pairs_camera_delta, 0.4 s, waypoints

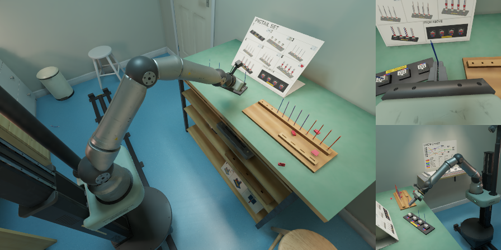R 292 -217 938, 72 -3 69, 57 61 -56, 2. Base. Camera 697, -8 -63 -77

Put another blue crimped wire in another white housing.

position x=-60 y=-56 z=+53 rotation rx=-0.1 ry=+0.1 rz=+0.0 grip=-2
